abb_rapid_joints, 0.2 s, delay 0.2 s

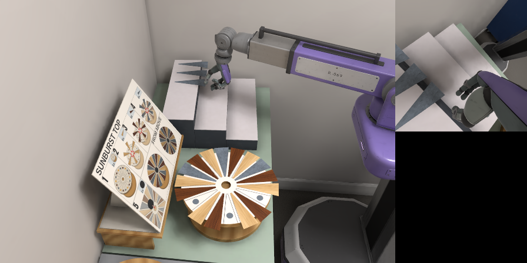R joints 20 92 126 2 -84 150, 683 -219 191, 70 9 -71, -70 -14 -70, 23, tips 15 29 122, 23 67 123, 7 66 122, -9 31 79, -18 32 70. Torso joints 691. Base. Camera 544 1002 1109, 12 -71 -69, -99 -12 -4
MoveAbsJ [20.0,91.9,125.6,2.3,-84.5,150.3], vmax, fine, tool0;
g_MoveTo 22.8;
Set_thumb [15.3,28.7,121.8];
Set_index [23.5,66.8,122.8];
Set_middle [6.5,66.2,122.3];
Set_ring [-8.7,31.3,78.5];
Set_little [-18.3,31.8,70.1];
Set_torso [691.1];
Set_base [0.0,0.0,0.0];

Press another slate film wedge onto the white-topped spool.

MoveAbsJ [23.9,90.9,143.9,1.7,-82.7,151.5], vmax, fine, tool0;
g_MoveTo 23.3;
Set_thumb [15.4,28.7,121.9];
Set_index [23.5,66.7,122.8];
Set_middle [6.6,66.3,122.3];
Set_ring [-8.7,31.2,78.3];
Set_little [-18.1,32.0,70.4];
